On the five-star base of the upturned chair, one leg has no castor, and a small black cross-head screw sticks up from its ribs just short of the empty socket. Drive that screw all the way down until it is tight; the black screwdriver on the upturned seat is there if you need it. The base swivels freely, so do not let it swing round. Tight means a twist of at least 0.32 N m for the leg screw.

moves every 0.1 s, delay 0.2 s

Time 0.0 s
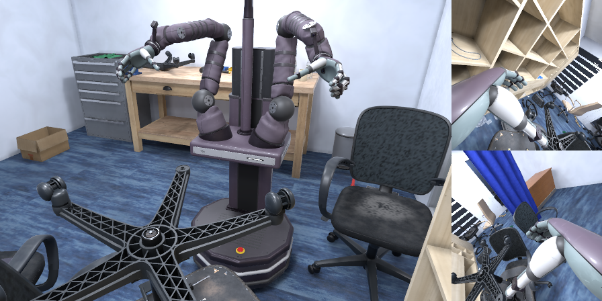C525 R422547526522547415403516484114t515476637i521609641m504609641r487610636l472611618e498521646 L560543455430531435432502574114t515524637i521391641m504391641r487390636l472389618e570512598

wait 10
Lr500503500
Li501500500m501500500r500523498l499513506
Li502500500m502500500r502563479l500550505
Li502500500r503571450l503577478
Li502500500r503550443l506563443
Lr502517461l505528442
Ll502500469
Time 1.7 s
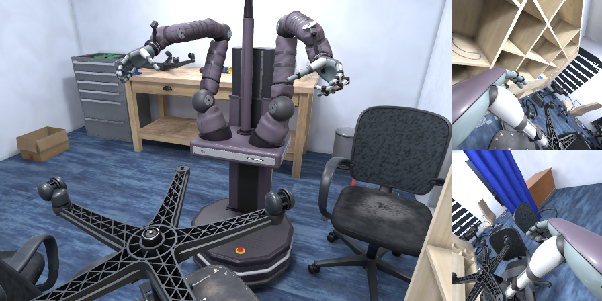C525 R422547526522547415403516484114t515476637i521609641m504609641r487610636l472611618e498521646 L560543455430531435432502574114t515525637i523391641m506391641r490466590l475468597e570512598

Lr501500493l501498491
Lr500499494l501499497
hold
Rr500497500
Ri501500500m501500500r500477498l499487505
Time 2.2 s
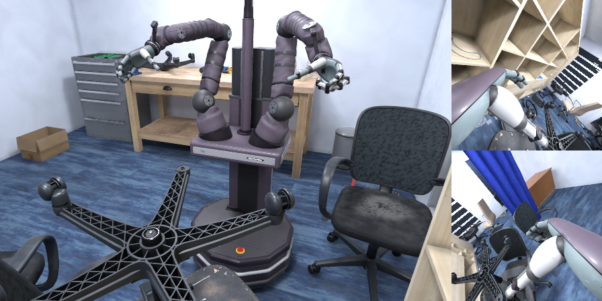C525 R422547526522547415403516484114t515476637i521609641m504609641r487610636l472611618e498521646 L560543455430531435432502574114t515525637i524391641m506391641r491468570l478469563e570512598

Ri502500500m502500500r502437479l500450505
Ri502500500r503429450l503423477
Ri502500500r503450443l506437444
Rr502483461l505472445
Rl503499468
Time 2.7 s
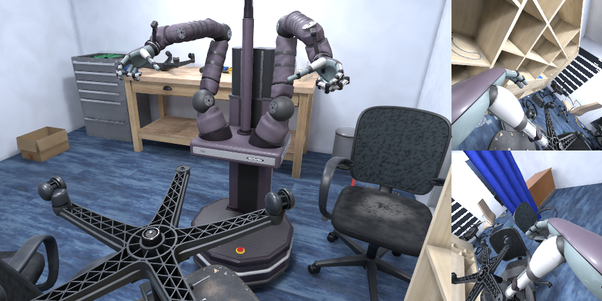C525 R422547526522547415403516484114t515475637i523609641m506609641r490534590l475532597e498521646 L560543455430531435432502574114t515525637i524391641m506391641r491468570l478468563e570512598

Rr501500493l501502490
Rr500501494l501501496
L499501500t500495502i500506500m500506500
L495506499501503496500t500489502i500512500m500512500
L489515497502507491500t500489502i500512500m500512500
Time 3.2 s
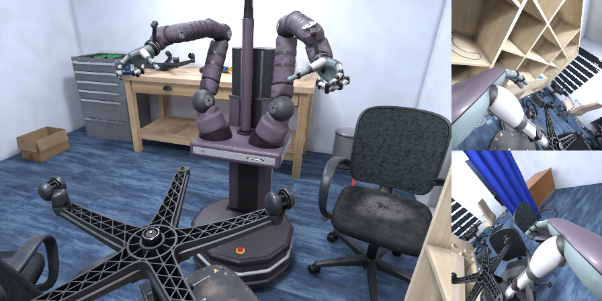C525 R422547526522547415403516484114t515475637i524609641m506609641r491532570l478531563e498521646 L560543455430531435432502574114t515524638i524392641m506392640r491468570l478468563e570512598

L478529494504514483500t500487501i500512500m500512500
L468543492505520476500t500488500i500512500m500512500
L460555492505526470500t500489500i500512500m500512500
L457561493504530467500t500491500i500512500m500512500
L456565494502533466500t500488500i500512500m500512500
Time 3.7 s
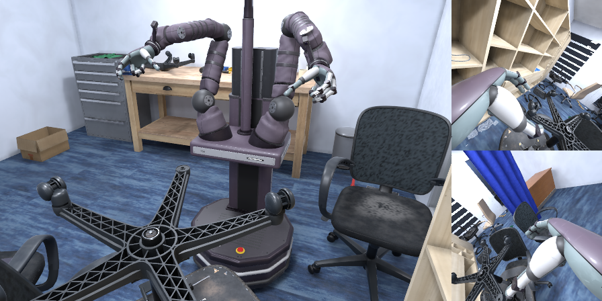C525 R422548526522547415403516484114t515475637i524609641m506609641r491532570l478531563e498521646 L550557453429552452450512586076t515503640i524413641m506413641r491468570l478468563e576511590

L456567495500535467500t500489500i500512500m500512500
L456568496498537468500t500491500i500505500m500505500
L457569497496538470500t500494500i500505500m500505500
L458570497494539473500t500502500i500501500m500501500
L459571497493539476500t500498500i499506499m500506499r500500499l500500498
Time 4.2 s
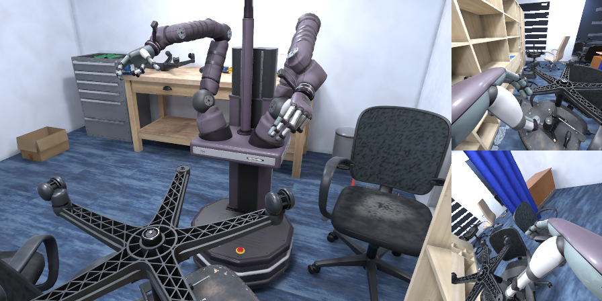C525 R422548526522547415403516484114t515475637i524609641m506609641r491532570l478531563e498521646 L533587453446583484507523597048t515489640i524427641m506426641r491468570l478468563e587511567

L460572496492540479500t500500499i500501500m501502500r500500501l500500499
L461573497491540481500t500496500i500501500r500500501e513532423
L462573497489540484500t500489499i500505499m500505499r500500499l500500499e512539423
L463573498488540487500t500498500i500499500m500499500r500500499l500500501
L463573497487540489500i500499500
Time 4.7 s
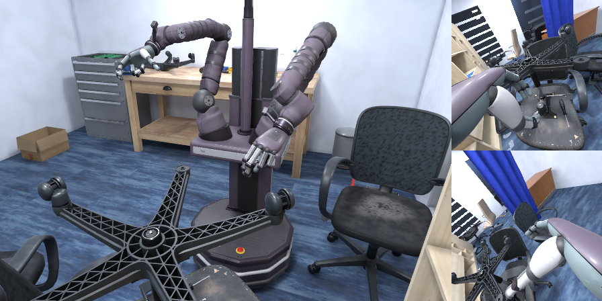C525 R422548526522547415403516484114t515475637i524609641m506609641r491532570l478531563e498521646 L517621452471596499570522569035t515483639i524433640m506433640r491468570l478468561e593522536

L463574497487541491500r500500501
L463574497486541492500
L463574497485540494500t500501500
L462573496484539494500
L462573495484539495500
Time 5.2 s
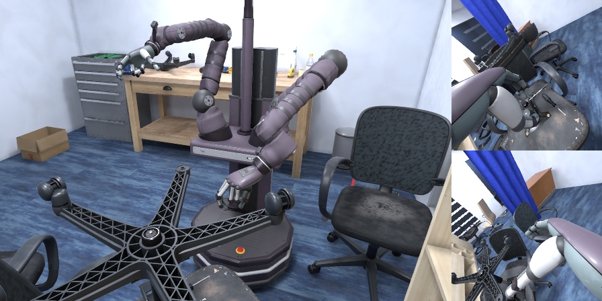C525 R422548526522547415403516484114t515475637i524609641m506609641r491532570l478531563e498521646 L504649451481598494596519520042t515486640i524430640m507429640r491468570l478468563e592545507

L460572494483539494500
L459571494482539494500
L457570494481539494500
L456569495480539493500
L456567497481538493500
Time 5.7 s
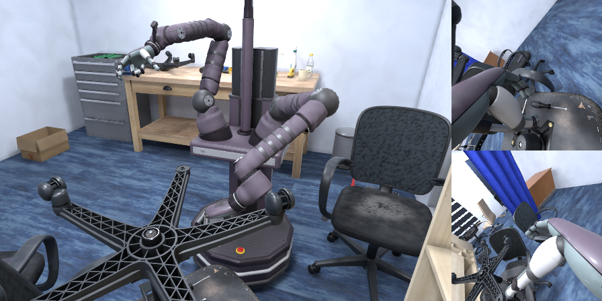C525 R422548526522547415403516484114t515475637i524609641m506609641r491532570l478531563e498521646 L487679447482597481592509461042t515486640i524430640m507429640r491468570l478468563e580574489

L458562499481536492500
L467550501485529493500
L477536502489521494500
L487520501493512497500
hold
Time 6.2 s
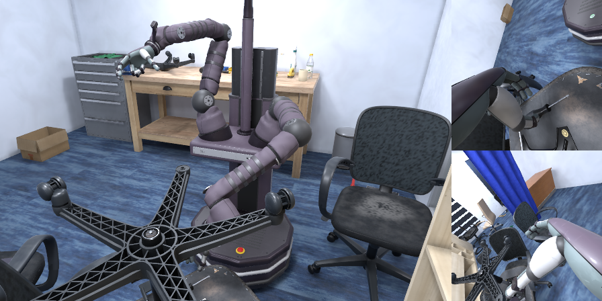C525 R422548526522547415403516484114t515475637i524609641m506609641r491532570l478531563e498521646 L471702446479592468564488424042t515486640i524430640m507429640r491468570l478468563e559595485

hold
hold
hold
hold
hold
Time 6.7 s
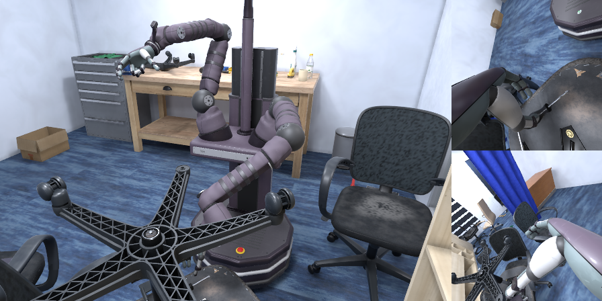C525 R422548526522547415403516484114t515475637i524609641m506609641r491532570l478531563e498521646 L470705446479592466560484421042t515486640i524430640m507429640r491468570l478468563e557596485

L501498501
hold
hold
hold
hold
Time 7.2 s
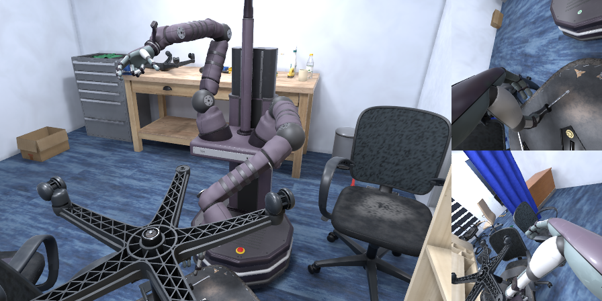C525 R422548526522547415403516484114t515475637i524609641m506609641r491532570l478531563e498521646 L470705446479592466560485421042t515486640i524430640m507429640r491468570l478468563e557596485

hold
hold
hold
hold
hold
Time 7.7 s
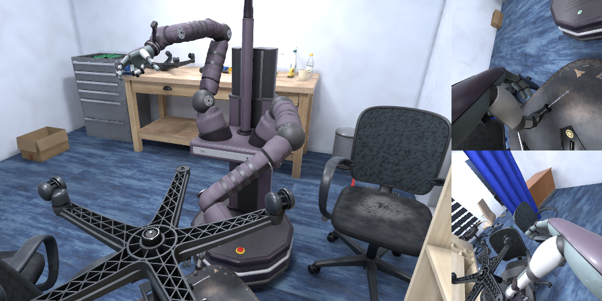C525 R422548526522547415403516484114t515475637i524609641m506609641r491532570l478531563e498521646 L470705446479592466560485421042t515486640i524430640m507429640r491468570l478468563e557596485

hold
hold
hold
hold
hold
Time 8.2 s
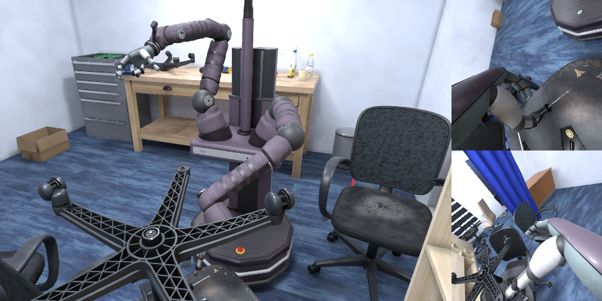C525 R422548526522547415403516484114t515475637i524609641m506609641r491532570l478531563e498521646 L470705446479592466560485421042t515486640i524430640m507429640r491468570l478468563e557596485

hold
hold
L500502499
L499505497
L497512494500501500500
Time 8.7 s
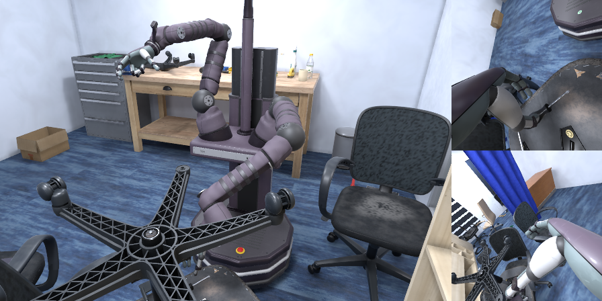C525 R422548526522547415403516484114t515475637i524609641m506609641r491532570l478531563e498521646 L470705446479592466560485421042t515486640i524430640m507429640r491468570l478468563e557596485

L494518490
L492526486
L491531484500501500500
L492533485
L493529488
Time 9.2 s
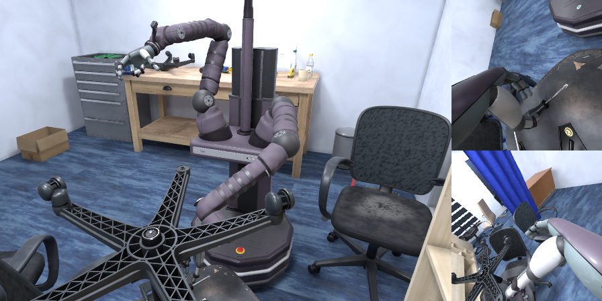C525 R422548526522547415403516484114t515475637i524609641m506609641r491532570l478531563e498521646 L467713441478592466559485421042t515486640i524430640m507429640r491468570l478468563e551607486

L495522492
L497515495
hold
hold
L500500500
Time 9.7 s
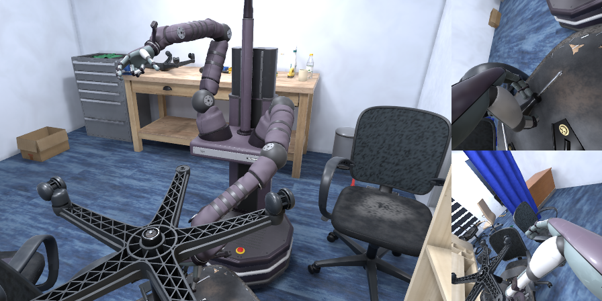C525 R422548526522547415403516484114t515475637i524609641m506609641r491532570l478531563e498521646 L465722438478592467558485420042t515486640i524430640m507429640r491468570l478468563e543618490

hold
hold
hold
hold
Lt500495500i500504500m500505500
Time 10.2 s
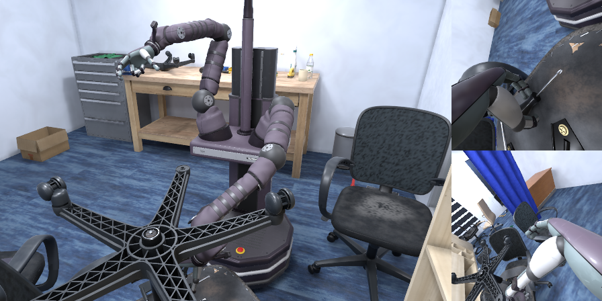C525 R422548526522547415403516484114t515475637i524609641m506609641r491532570l478531563e498521646 L465722437478592466559485420042t515486640i524430640m507429640r491468570l478468563e543618490

hold
Lt500495500i500504500m500505500
Lt500496500i500504500m500505500
Lt500496500i500504500m500505500
Lt500496500i500504500m500505500
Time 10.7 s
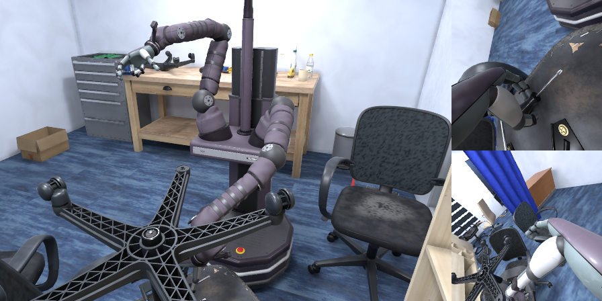C525 R422548526522547415403516484114t515475637i524609641m506609641r491532570l478531563e498521646 L465722437478592466559485420031t515481640i524435640m507435640r491468570l478468563e543618490

Lt500496500i500504500m500505500
Lt500496500i500504500m500505500
Lt500496500i500504500m500505500
Lt500501500i500504500m500500499
Li500504500m500499499
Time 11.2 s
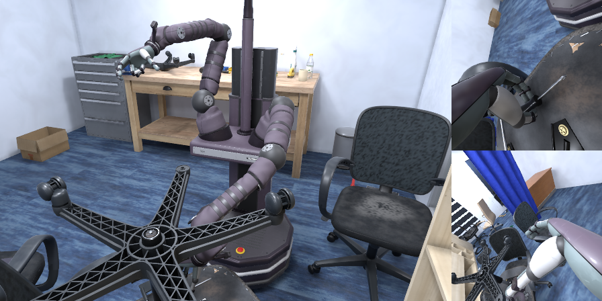C525 R422548526522547415403516484114t515475637i524609641m506609641r491532570l478531563e498521646 L465722437478592466559485420020t515476640i524442640m507442641r491468570l478468563e543618490

Li500505500
Li500505500
Lt501490498i499503499m499504499r500500499l500500499
Lt502476494i498507496m499510496r500500497l500500497
Lt503465488i497513493m499515493r500500496
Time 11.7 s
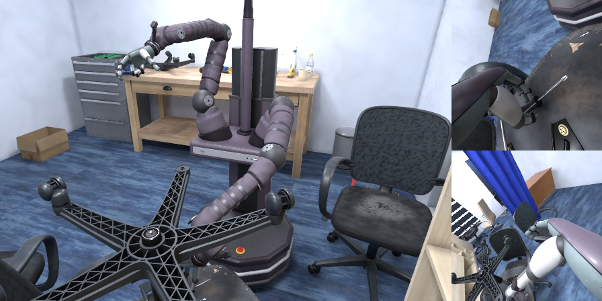C525 R422548526522547415403516484114t515475637i524609641m506609641r491532570l478531563e498521646 L465722437478592466559485420020t515478640i524446641m506441640r491468570l478468563e543618490

Li497516492r500500496l500500497
Li497518492m500516493r500499496l500499497
Lr500499496l500499497
Li496518492r500499497l500499497
Lt502469489r500499497l500499497
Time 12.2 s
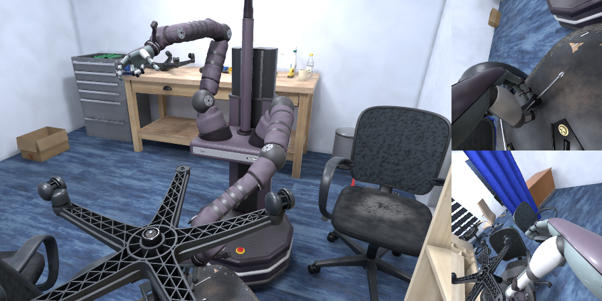C525 R422548526522547415403516484114t515475637i524609641m506609641r491532570l478531563e498521646 L465722437478592466559485420015t516473639i525445640m507442640r491467564l478468557e543618490

Lr500499497l500499497
hold
Lr500499497l499499498
hold
hold
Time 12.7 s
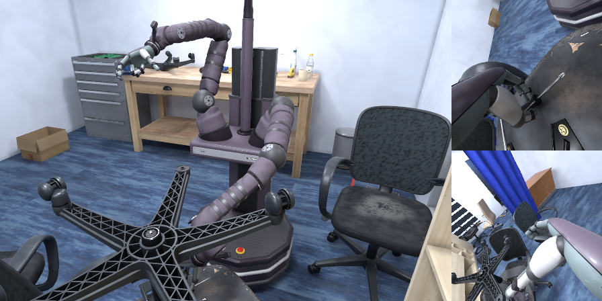C525 R422548526522547415403516484114t515475637i524609641m506609641r491532570l478531563e498521646 L465722437478592466559485420015t516474639i524445640m507443640r491466559l478466554e543618490

Lr500498499l500499499
hold
hold
hold
hold
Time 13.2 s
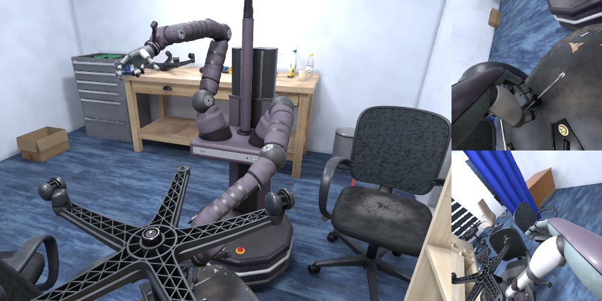C525 R422548526522547415403516484114t515475637i524609641m506609641r491532570l478531563e498521646 L465722437478592466559485420015t516474639i524445640m507443640r491463557l477465552e543618490

hold
hold
hold
hold
hold
